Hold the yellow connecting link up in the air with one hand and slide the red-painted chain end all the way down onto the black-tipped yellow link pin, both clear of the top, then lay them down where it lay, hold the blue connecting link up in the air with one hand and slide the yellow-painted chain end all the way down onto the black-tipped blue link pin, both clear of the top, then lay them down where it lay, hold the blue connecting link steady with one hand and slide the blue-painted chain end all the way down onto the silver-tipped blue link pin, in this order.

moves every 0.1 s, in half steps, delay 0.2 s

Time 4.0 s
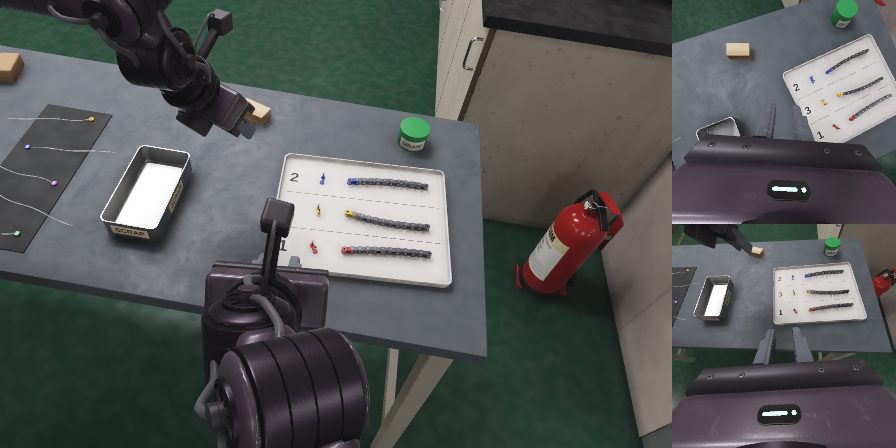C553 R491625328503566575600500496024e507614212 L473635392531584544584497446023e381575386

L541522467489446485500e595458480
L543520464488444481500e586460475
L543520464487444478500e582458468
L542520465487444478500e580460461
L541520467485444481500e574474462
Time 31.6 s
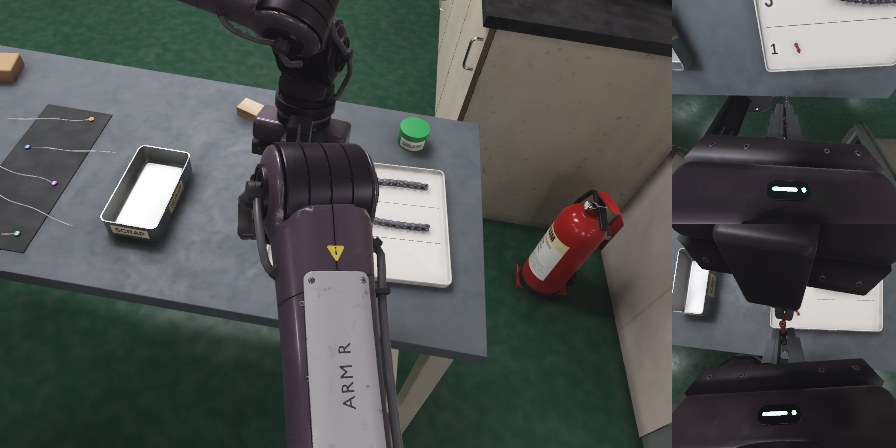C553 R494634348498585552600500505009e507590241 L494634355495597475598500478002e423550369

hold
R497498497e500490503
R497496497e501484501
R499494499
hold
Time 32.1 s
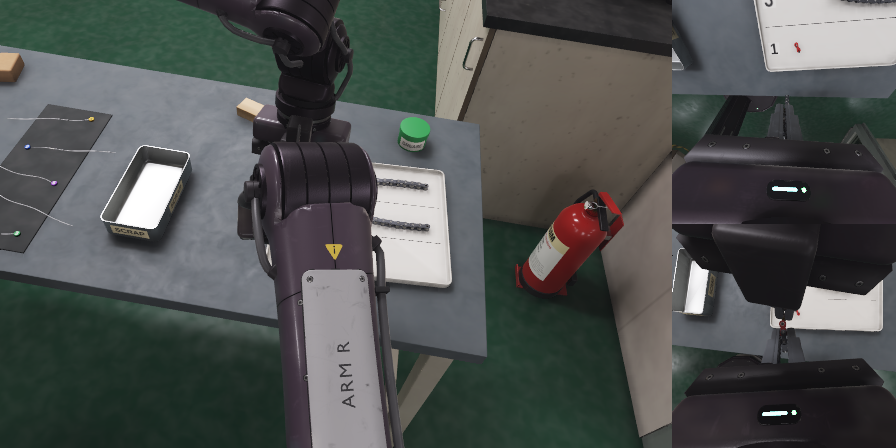C553 R494634348498585552600499504009e508589241 L494634355495597475598500478002e423550369

hold
R498500496
hold
R498502496
hold
hold
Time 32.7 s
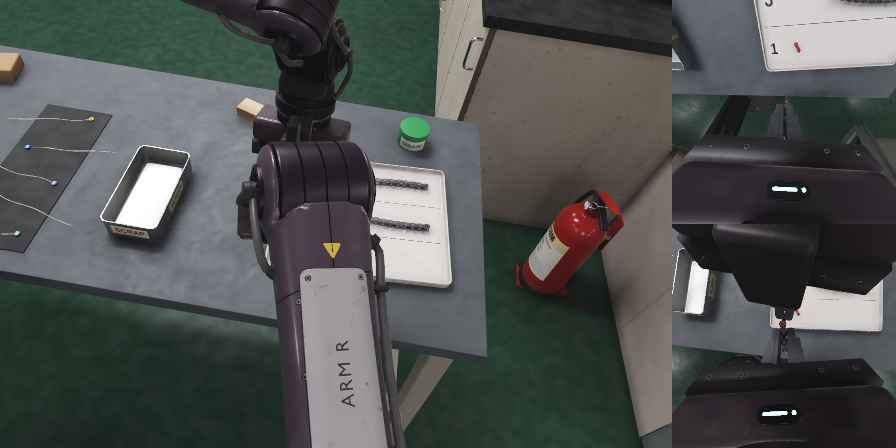C553 R494634348498585552600499504009e508588240 L494634355495597475598500478002e423550369

hold
hold
hold
R498500496
hold
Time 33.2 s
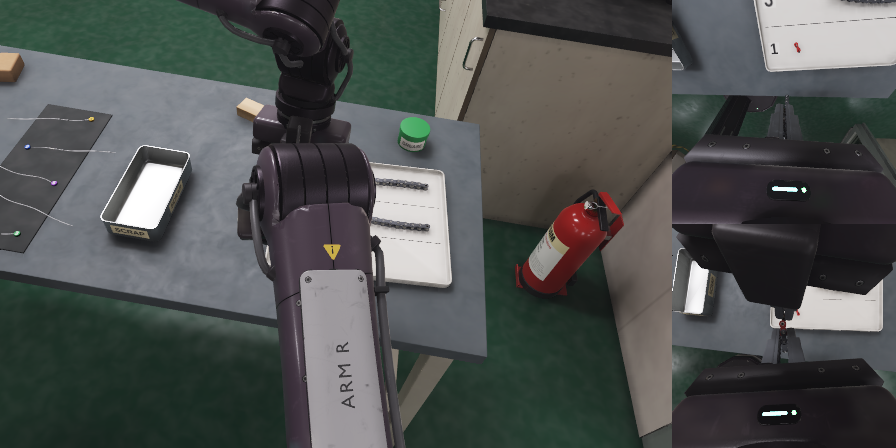C553 R494635348498585552600499504009e508589240 L494634355495597475598500478002e423550369

hold
R500500497503500500500
R500500497506500500500
R500500497507500498500
R500498497507500498500
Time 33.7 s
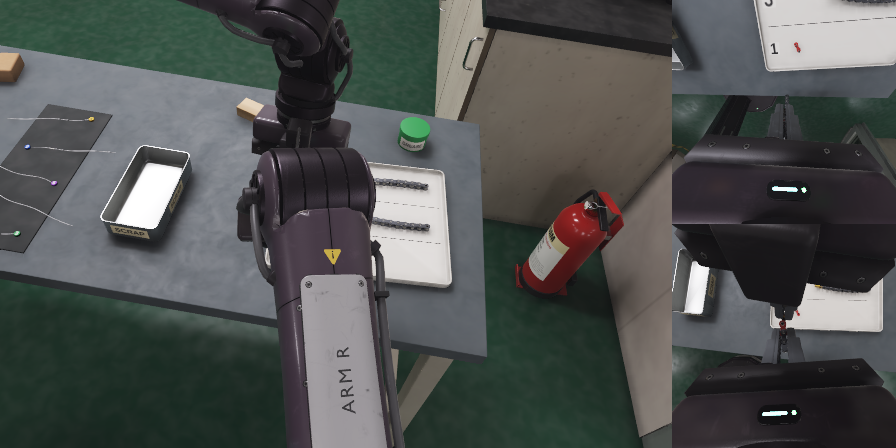C553 R494635348498584554600499505009e508589240 L494634355495597475598500478002e423550369

hold
hold
hold
hold
hold
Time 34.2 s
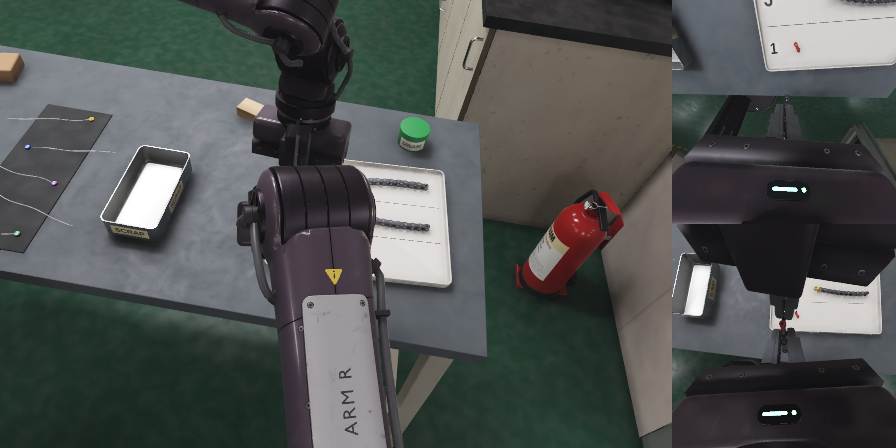C553 R494635348499582557600499505009e509591237 L494634355495597475598500478002e423550369

hold
hold
hold
hold
hold
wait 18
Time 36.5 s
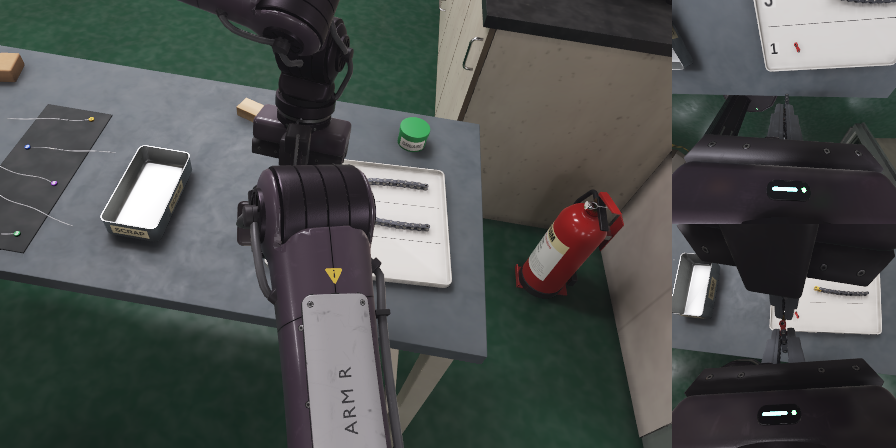C553 R494635348499582557600499505009e509591237 L494634355495597475598500478002e423550369

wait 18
R500498497500500500513
hold
hold
hold
hold
R496488486 L508500509500494497500
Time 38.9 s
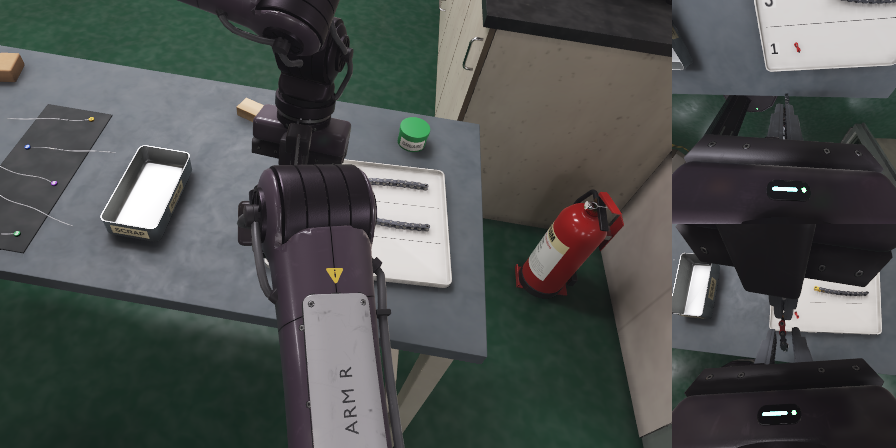C553 R494635348499582557600499505022e509591237 L494634355495597475598500478002e423550369

R491476471 L521502524500484494500
R491470465e511486472 L541506520499472486500
R492472464e511474472 L561510504500462476500
R494480473e509476478 L570512493503458470500
L573512490501456469500
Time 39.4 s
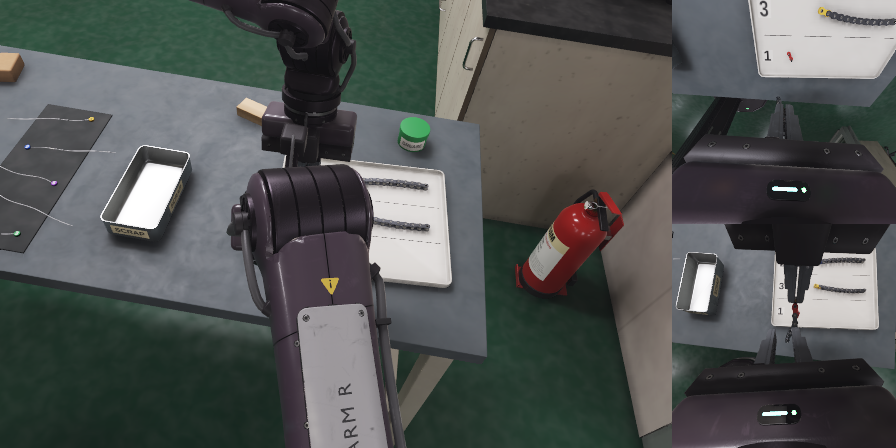C553 R493631343499582557600499504022e510589234 L499635359503597474599494490002e422553371

R498498496500500500500 L572516494500454470500
L568524502500454473500
L538538518499466486500
L499550534496482504500
L473556545492492515500
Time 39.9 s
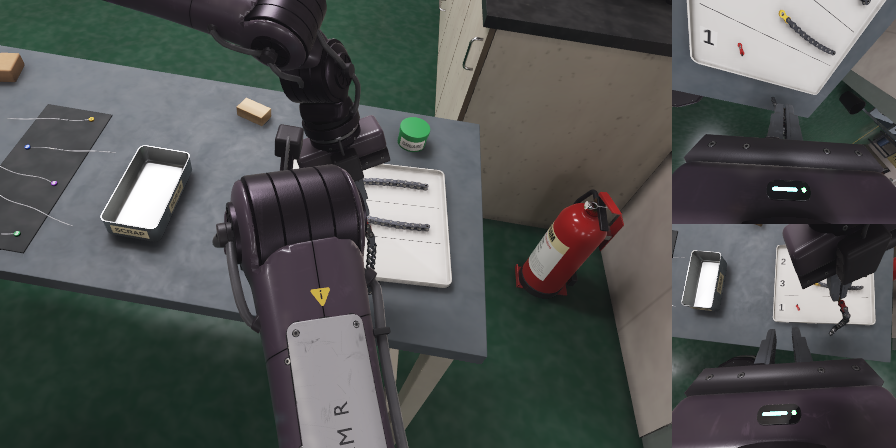C553 R492629340499582557600498504022e511586231 L519640359537592484590469531002e419563376

L463558547493498520500
L459558546493500523500
L460556545493500523500
L460554545494500522500
L463552545495500520500
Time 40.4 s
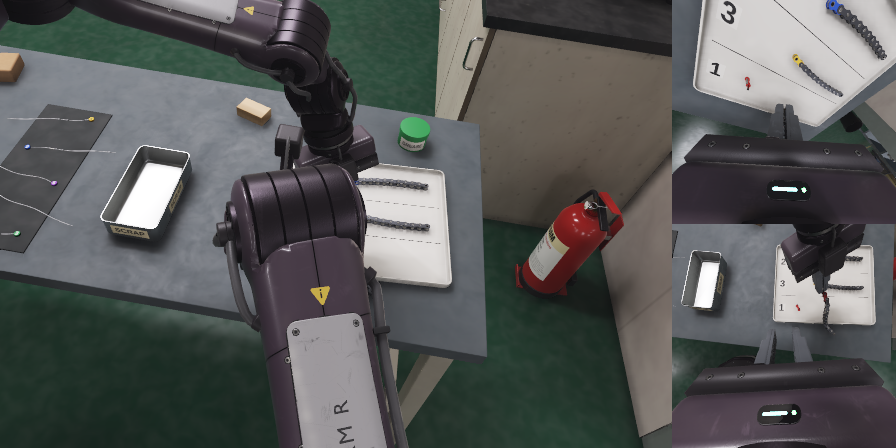C553 R492629340499582557600498505022e511586231 L514656371526595481590483540002e423569376

L466544542495500514500
L469532534498500509500
L476522524
L482516514500500500510
L489508506e504502498
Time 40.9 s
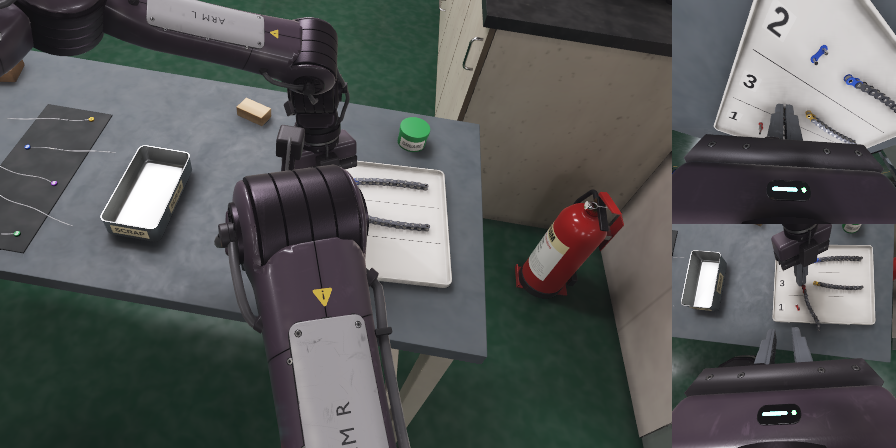C553 R492629340499582557600498504022e511586231 L504669383510596476591500540002e429575373

hold
hold
R500498500
hold
hold
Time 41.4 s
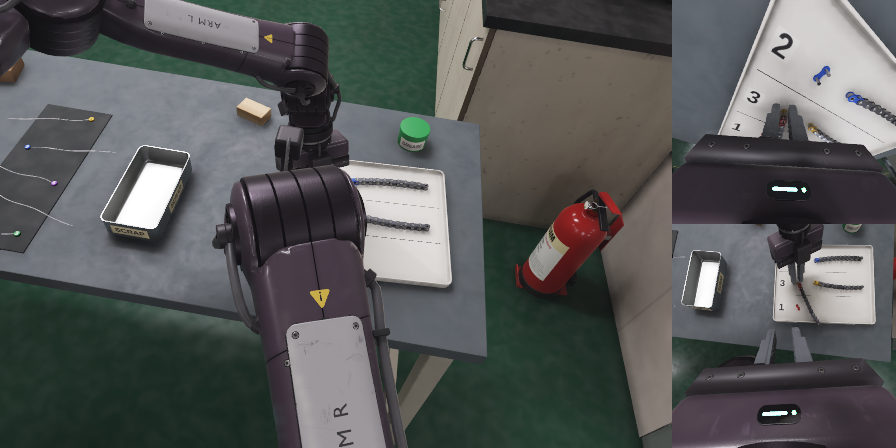C553 R492629340499582557600498504022e511586231 L502672386511596476591500540012e428576373

hold
hold
hold
hold
hold
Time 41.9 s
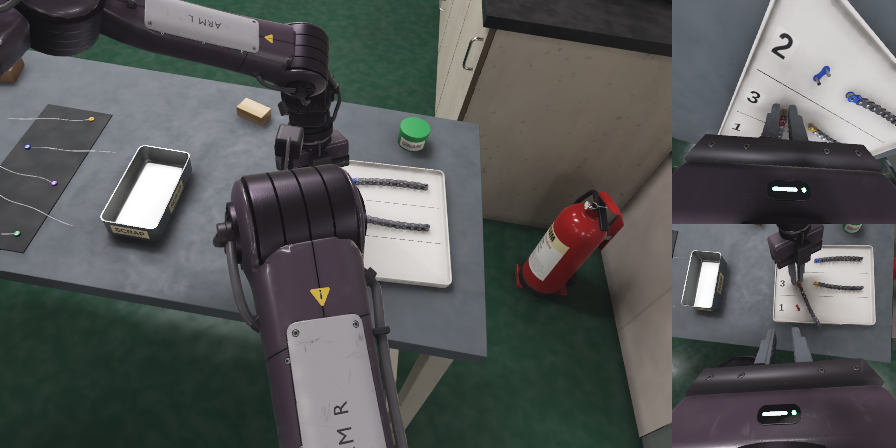C553 R492629340499582557600498505022e511586231 L502672386511596476592500540012e428576373

hold
hold
hold
hold
hold
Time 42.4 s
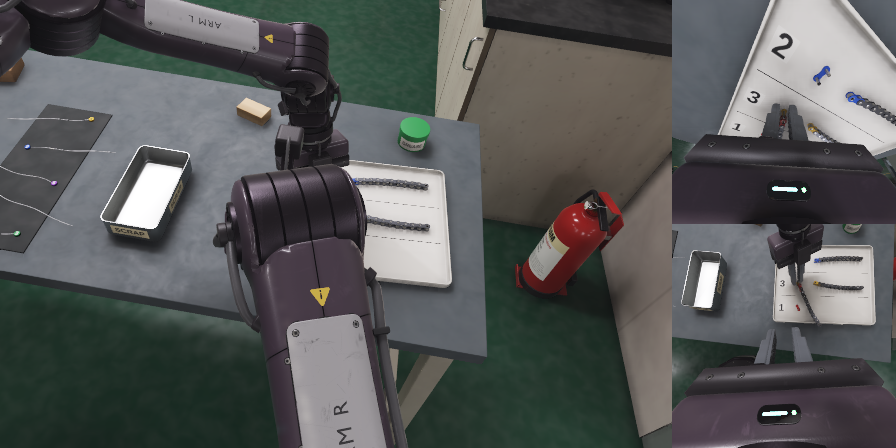C553 R492629340499582557600498505022e511586231 L502672386511596476592500540012e429576373

hold
hold
hold
hold
hold
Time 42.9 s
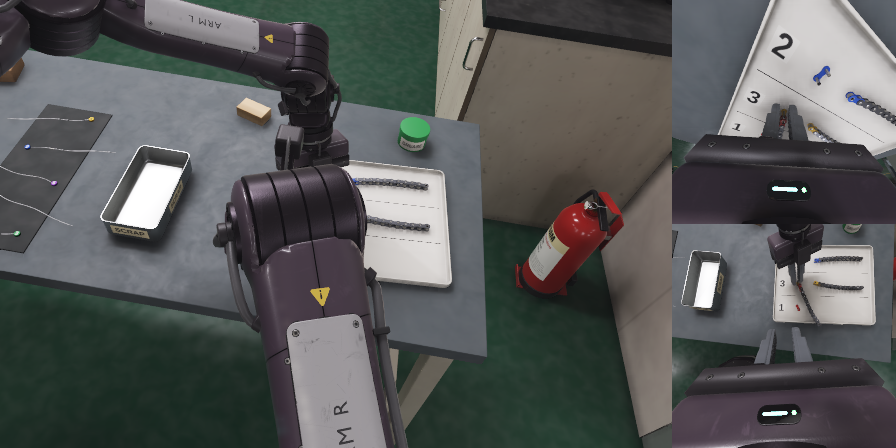C553 R492629340499582557600498505022e511586231 L502672386511596476592500540012e429576373

hold
hold
hold
hold
hold
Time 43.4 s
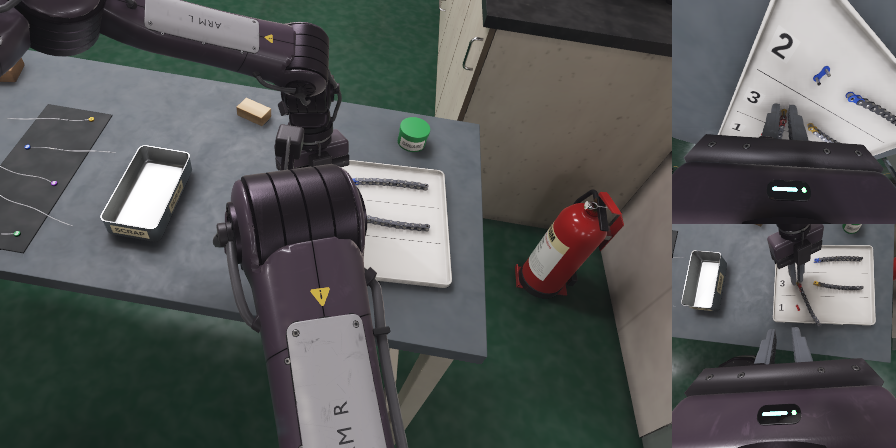C553 R492629340499582557600498505022e511586231 L502672386511596476592500540012e429576373

hold
hold
hold
hold
hold
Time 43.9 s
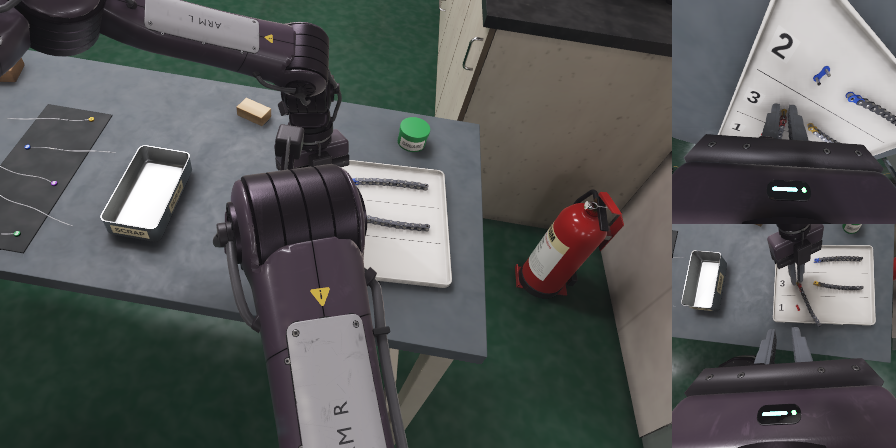C553 R492629340499582557600498505022e511586231 L502672386511596476592500540012e429576373

L499480499501498501500
L501462501503492503510
L508462500506478505500
L517476493509464508500
L524488492510454509500
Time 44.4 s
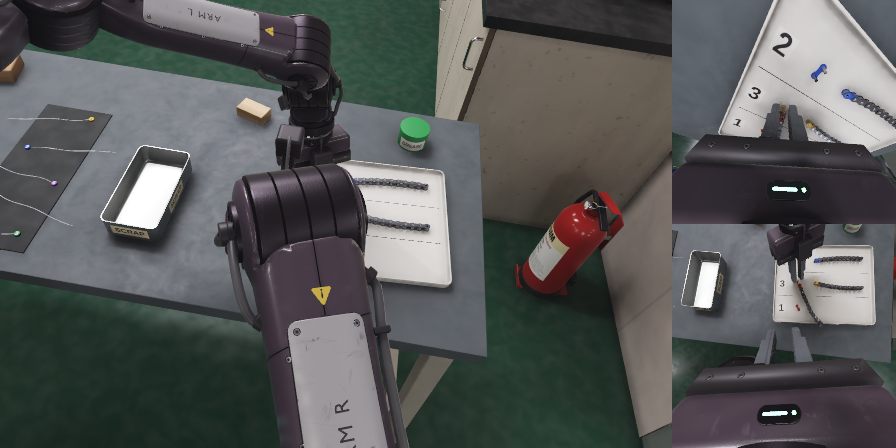C553 R492629340499582557600498505022e511586231 L502668386510597477590501543012e428573373

L526494491511450512500
L526498491512448513500
L526500489512448513500
L523498489511450512500
L519498490509456511500
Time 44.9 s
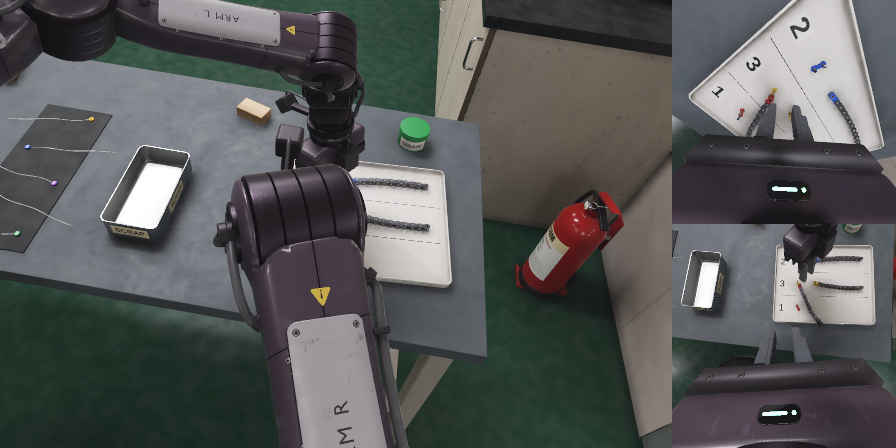C553 R492629340499582557600498504022e511586231 L509665385507599490564503577022e435574368

L512498492509468508500
L505498494506482505500
L501498496501492501500
L496498496
hold
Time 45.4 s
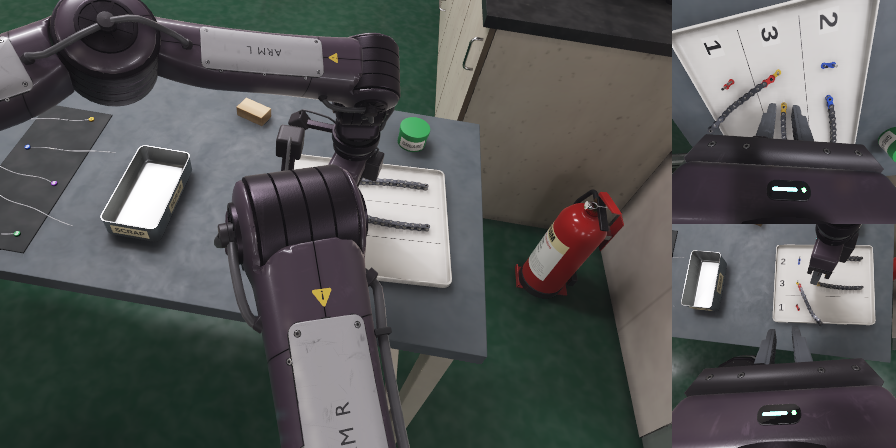C553 R492629340499582557600498504022e511586231 L515665384500600500532500595022e447578356

hold
hold
hold
L493498493
hold
L491498495
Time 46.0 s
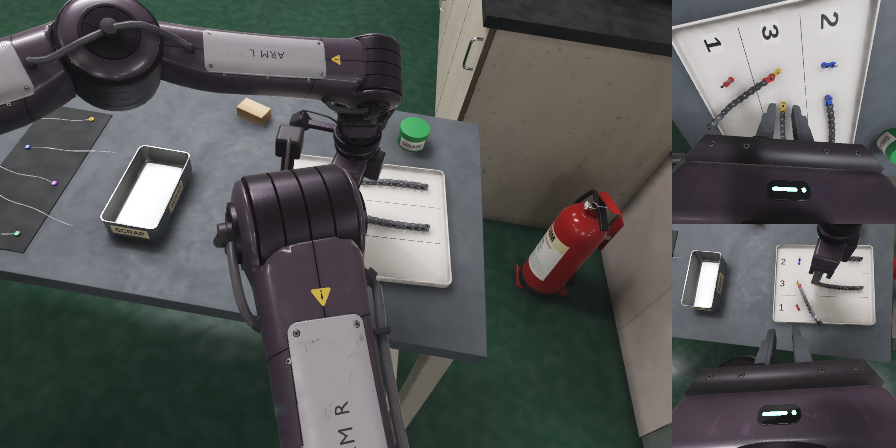C553 R492629340499582557600498505022e511586231 L515665384500600499532501595022e447579356

hold
hold
hold
L493516496500498500500
L493534496
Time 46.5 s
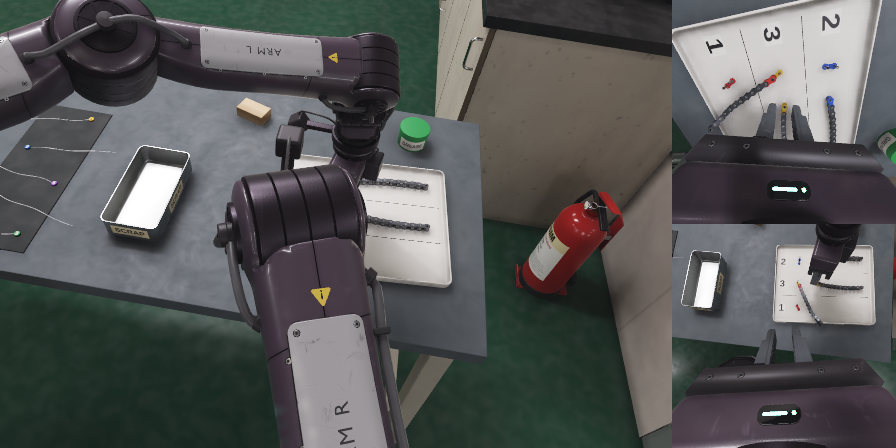C553 R492629340499582557600498505022e511586231 L515665384500600499532501595022e446578357

L493534496
L496524496
L494512495
hold
hold
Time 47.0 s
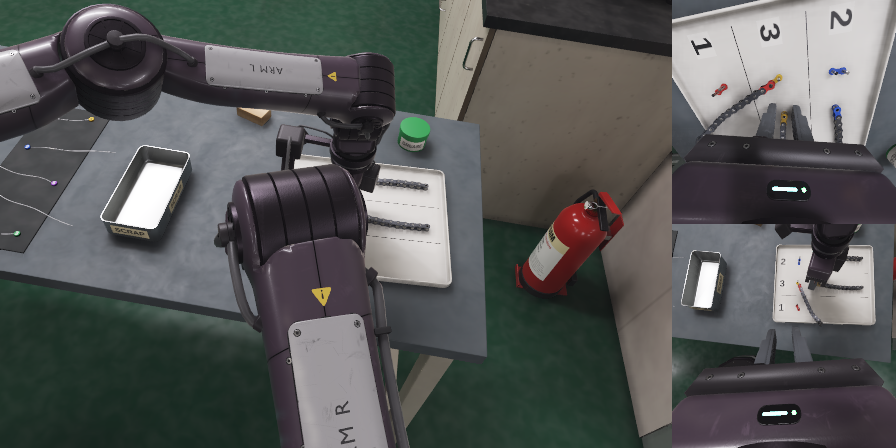C553 R492629340499582557600498504022e511586231 L514672384500600499531501595022e447582356

L496498496
hold
hold
L496498496503500500478
hold
L496498496500498500500
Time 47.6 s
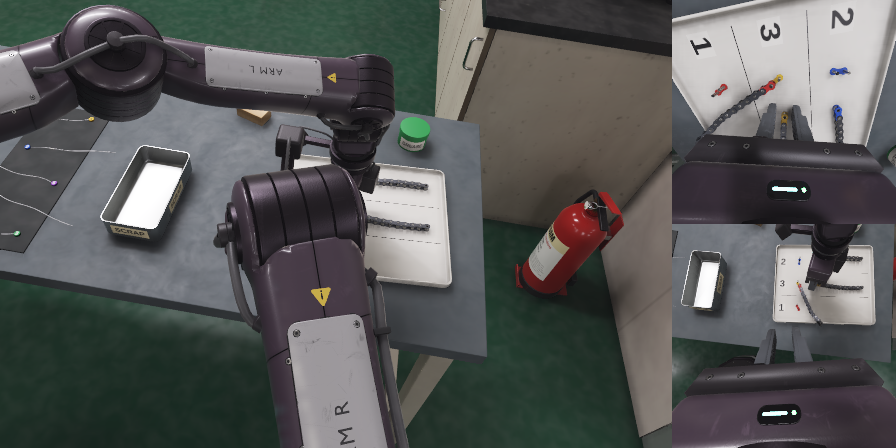C553 R492629340499582557600498505022e511586231 L514672384500600499531501595022e447583356

hold
L493498496500500500500
L493498496
hold
hold
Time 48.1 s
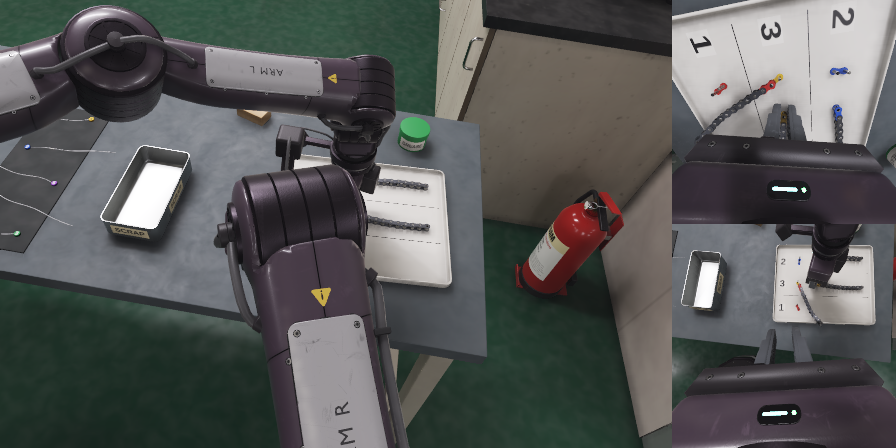C553 R492629340499582557600498504022e511586231 L514672384500600500530500595009e446583356

hold
R494496495508506500503 L496474496501502499500
R491494492520514499500 L500448494503506497500
R489492488528518498500 L507428493509518490500e476450524
R488488487532522497500 L516418488516532482500e460434536
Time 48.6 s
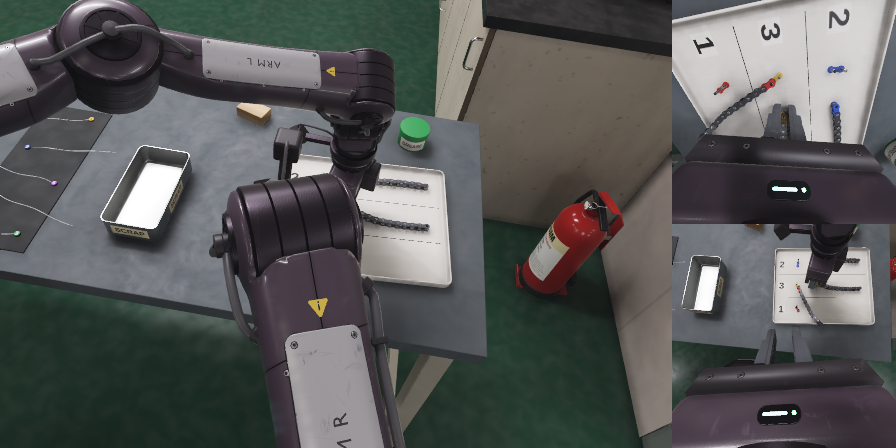C553 R492628340501580560600498501022e511587230 L515669384501600501532499595009e446581358

R486488485535524497500 L523410489520540478500
R486488485534524498500 L528410487521542476500
R491490486527518500500 L527412484520544478500
R492494491517512499500 L517418481519546482500
R497498495508506500500 L496434472514552491500
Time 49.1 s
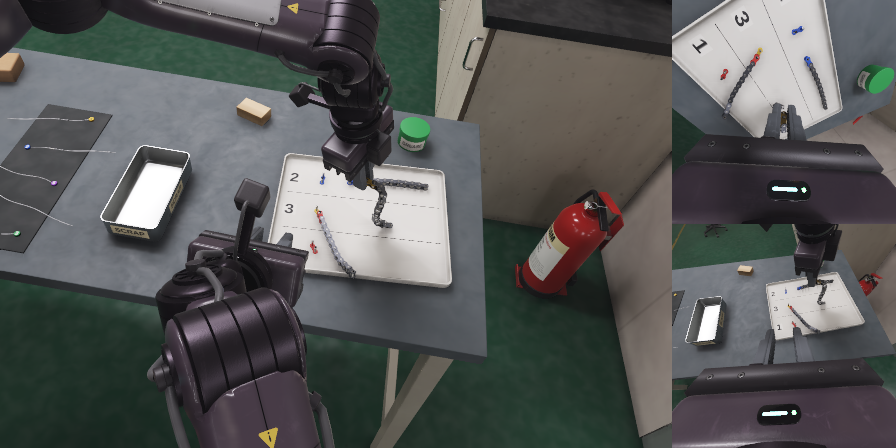C553 R489626336517558580598499479025e512597216 L521646381522597514559476577009e434564367

R497498497 L471454463509556502500
L451472456502556515500
L436486451500554524500e490472494
L432492450500554527500e495472490
L430494449500554527500e499476489
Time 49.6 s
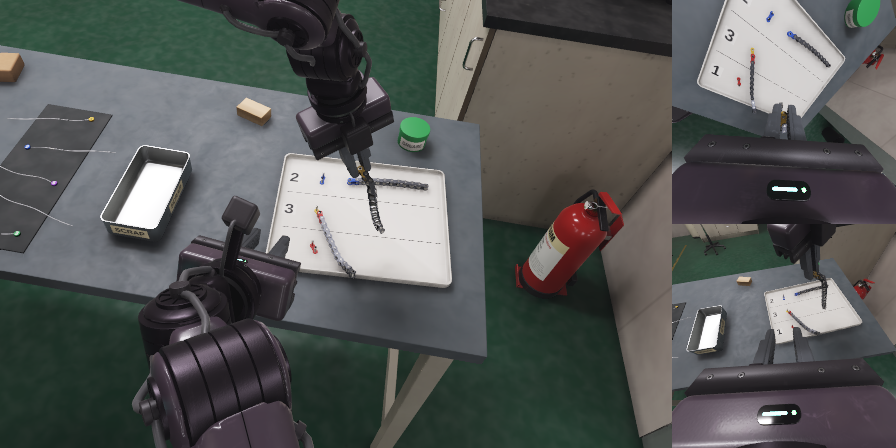C553 R488625336521553582597500475025e511600213 L515632372527596508589472536009e423555371

L429494447499552526500
L430492446499550526500
L441492442500542521500
L457496440499530516500e510476480
L471498442500518508500e509472478
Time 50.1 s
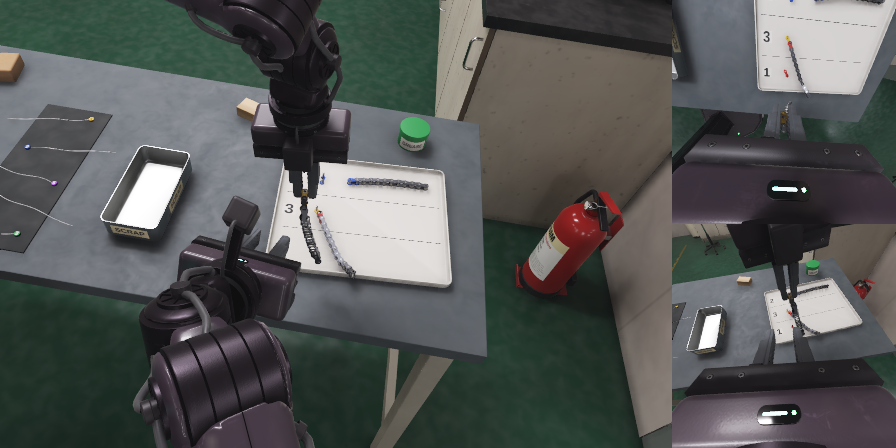C553 R488625336521553582597500476025e511600213 L496631358505600500599495487009e420548369

L482498451500508503500e506484487
L491498471e505496494
hold
hold
hold
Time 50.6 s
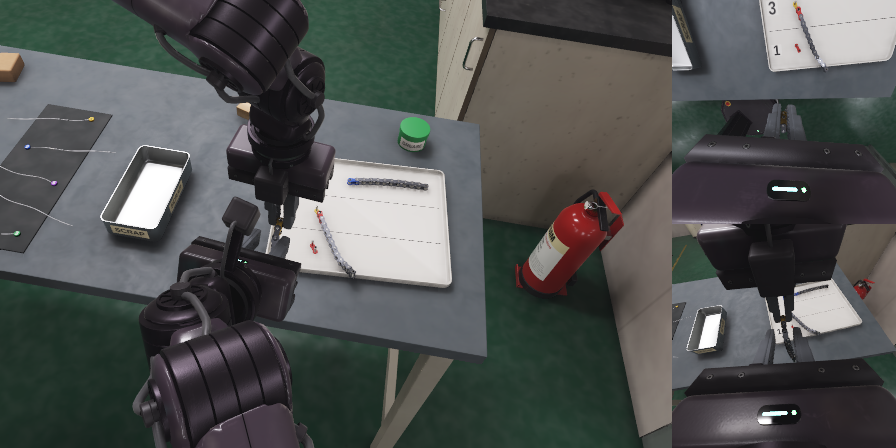C553 R488625335521553582597500476025e511600213 L491630346500600500597500475009e420543366

hold
hold
L499498499
R497498500 L503498500
hold
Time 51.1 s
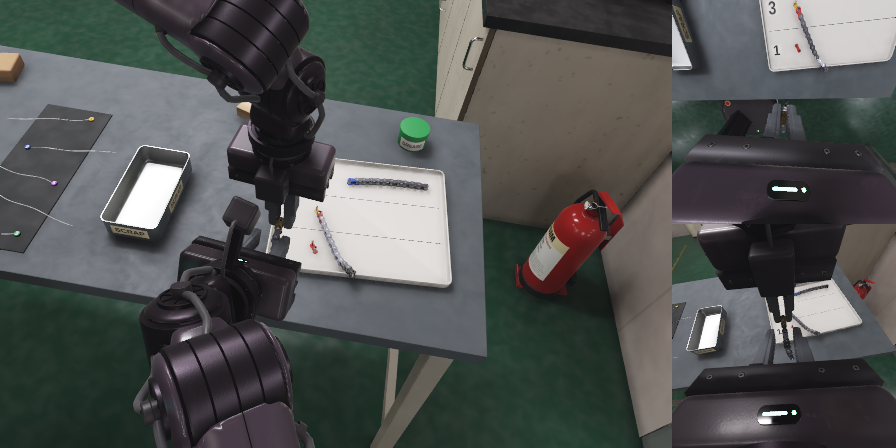C553 R488625336521553582597500476025e511600213 L491630347500600500597500475009e420543366

hold
hold
hold
hold
R500506508500498500500
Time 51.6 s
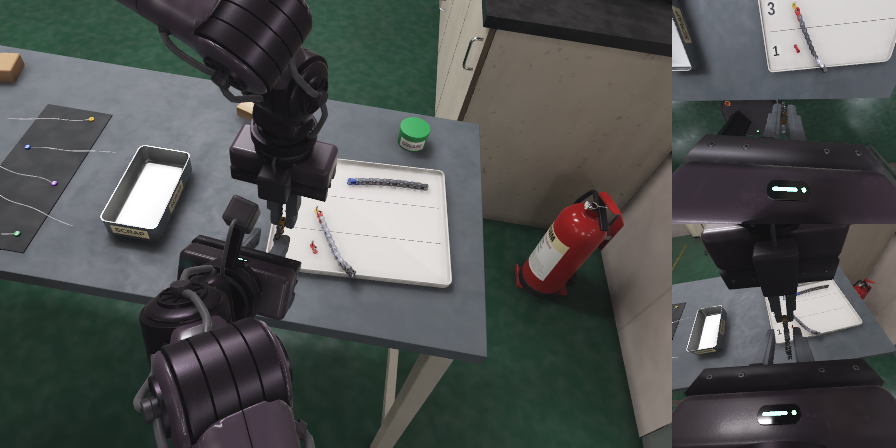C553 R488625336521553582597500476025e511600213 L491631347500600500597500475009e421543366

R505514518500494500500
R507518522500492500500
R507518522500494500500
R504512517500496500500
R502508510
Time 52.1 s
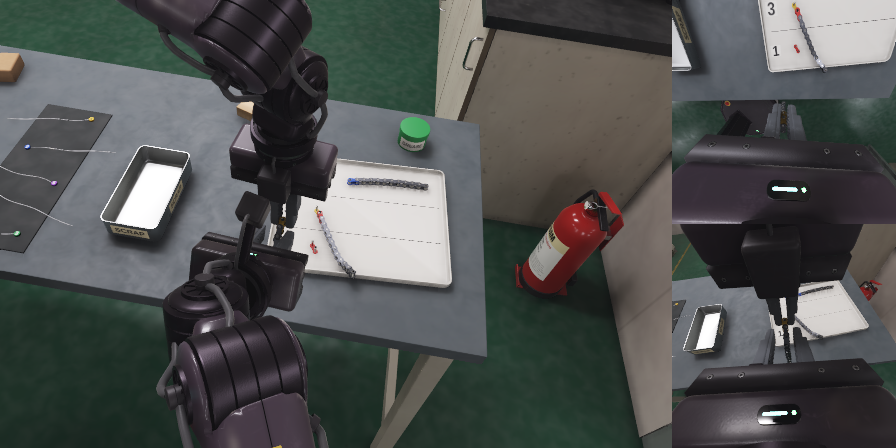C553 R489629340517554583598500480025e511601214 L491630347500600500597500475009e421543366

hold
R500500500
R499498499
R499498499500500500475
hold
hold
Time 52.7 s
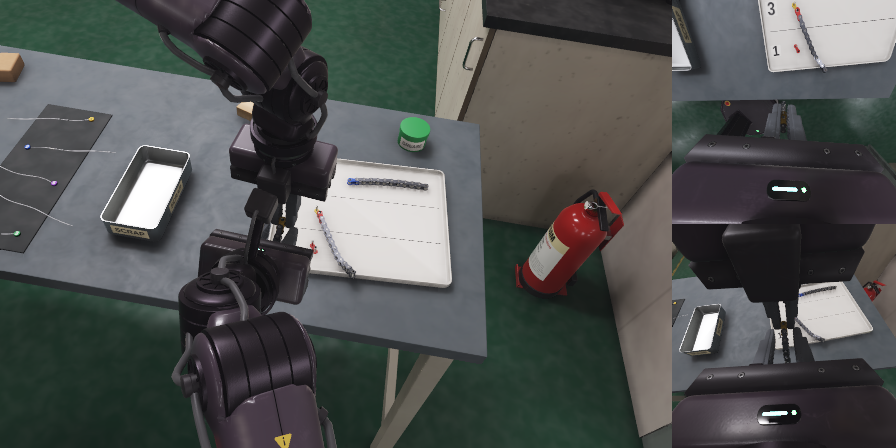C553 R490630343516554583598500481025e511602215 L491630347500600500597500475009e421543366

hold
hold
hold
hold
hold
hold
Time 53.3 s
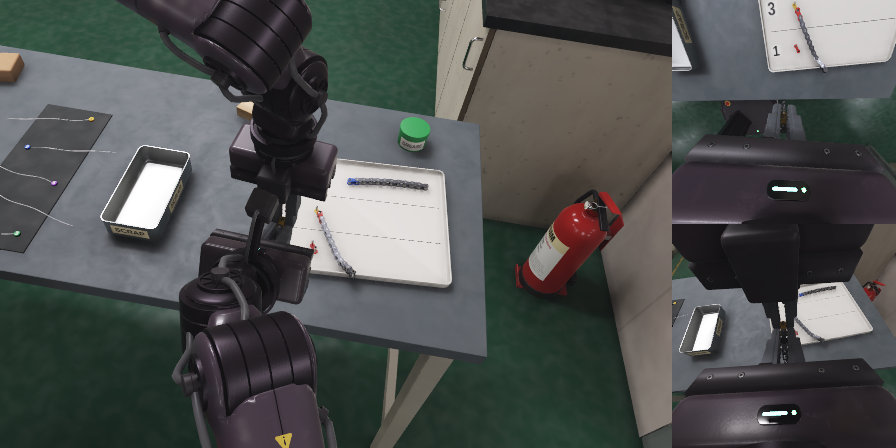C553 R490630343516554583598500481009e511602215 L491630347500600500597500475009e421543366

hold
L499498499500500500511
hold
hold
hold
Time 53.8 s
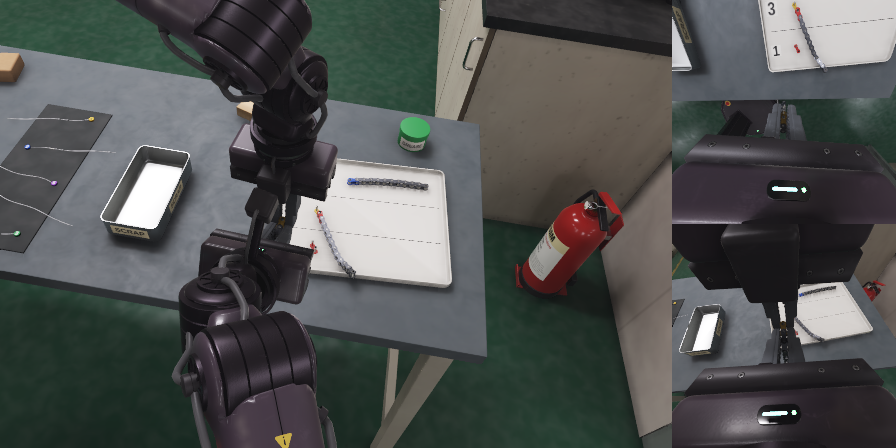C553 R490630343516554583598500481009e511602215 L491630347500600500597500475009e421543366

hold
hold
L500500508
L506500529
L510504549501500499496
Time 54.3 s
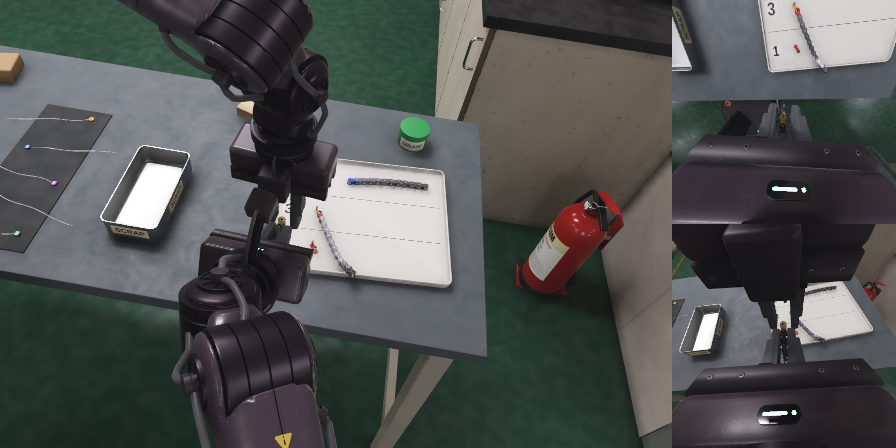C553 R490630343516554583598500481009e511602216 L491630347500600500597500475020e421543366

L512514562
L517524571503498500500
L517534580503496500500
L519538581504496498500
L520540582
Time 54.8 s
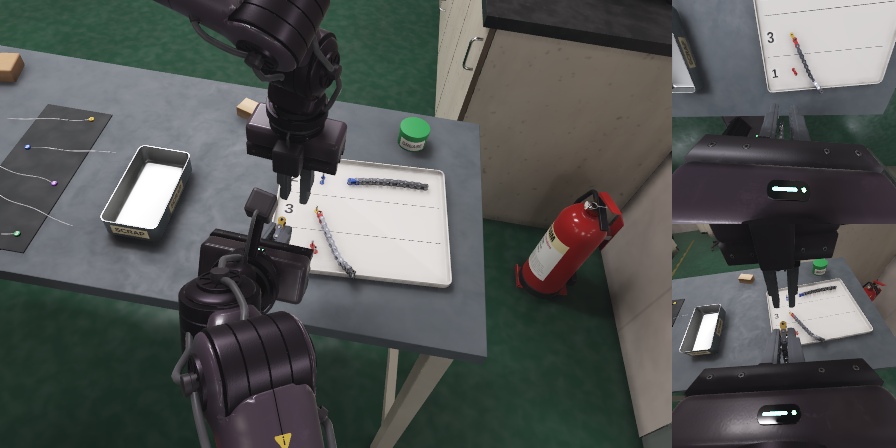C553 R490630343516554583598500481009e511602215 L495634361500600501597500476016e422545367

L520540582504498498500
L517540583507496498500e534548498
L517538583e537560498
L519540581504496498500
L517546577504496498500
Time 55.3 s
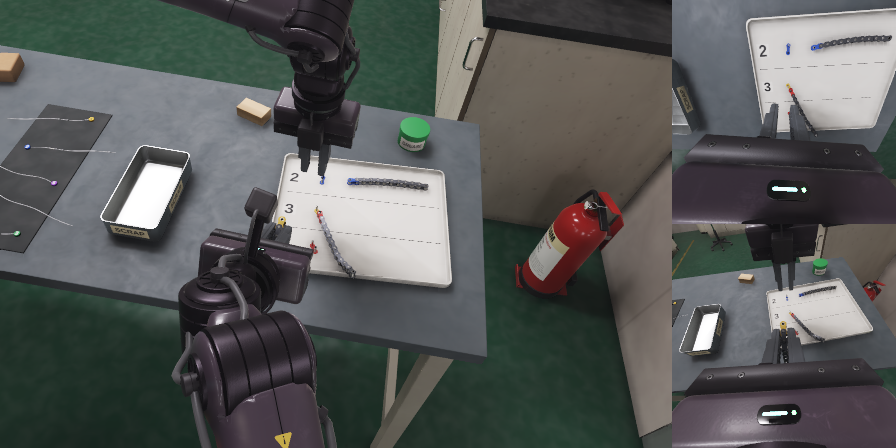C553 R490630343516554583598500481009e511602216 L501645385500600504598500479016e429555367

L517554566505498497500e551578476
L511554545505498497500
L501552517504496498500
L497534500
L497512495
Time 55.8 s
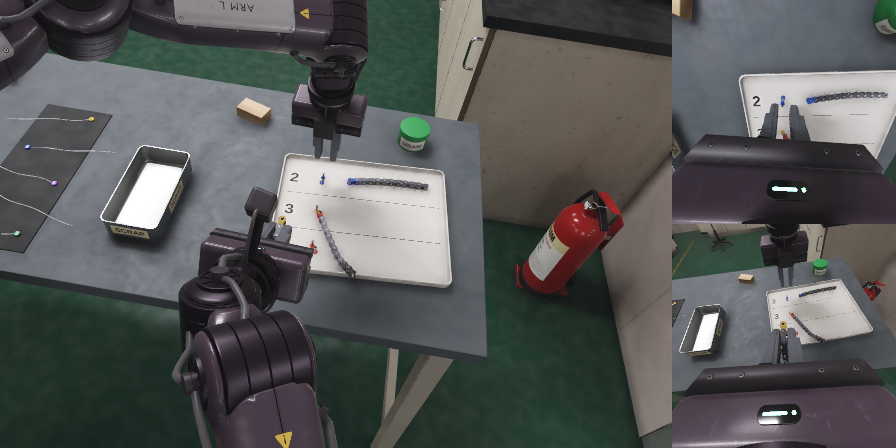C553 R490630343516554583598500481009e511602215 L505659405501600507598500482016e439572364

hold
hold
hold
hold
hold
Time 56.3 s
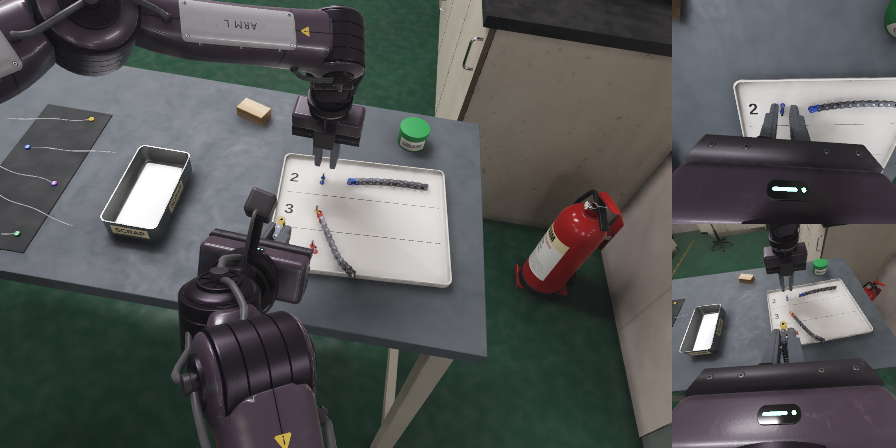C553 R490630343516554583598500481009e511602215 L506664406502600508599500483016e440575364

hold
hold
L494516495
L493532493
L494534495
L496524496
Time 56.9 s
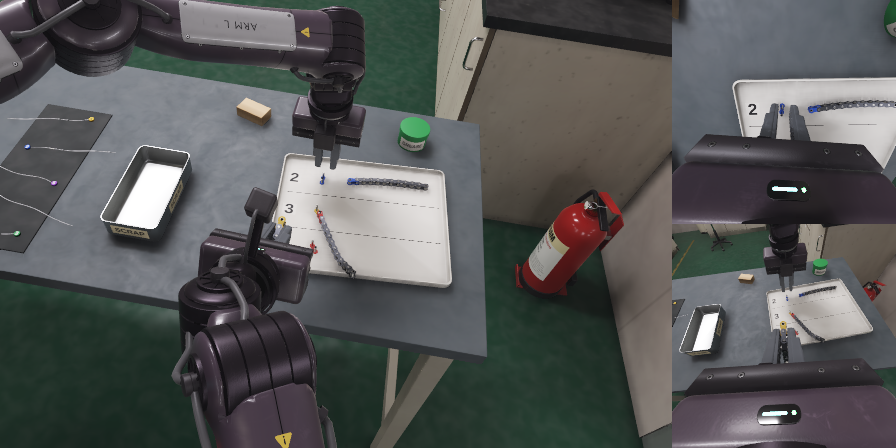C553 R490630343516554583598500481009e511602215 L506666405502600508599500483016e440576364

L497510497
hold
L496498496
hold
hold
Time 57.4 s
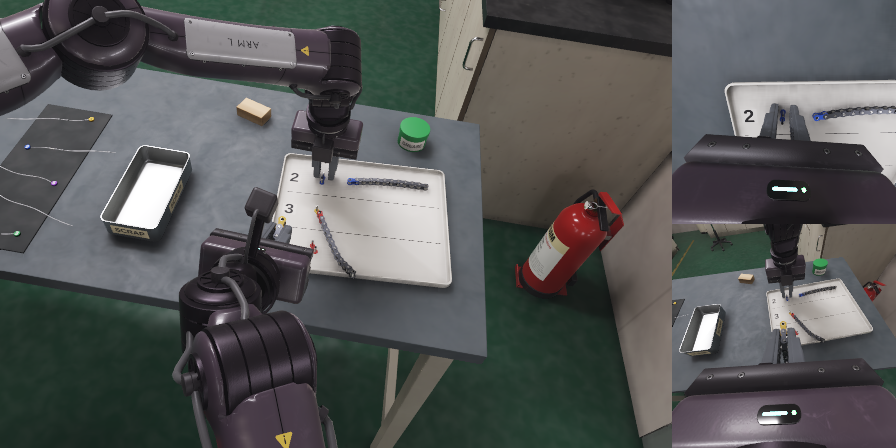C553 R490630343516554583598500481009e511602215 L505671405502600508599500483016e440579363

hold
L496498496501500501484
hold
hold
hold
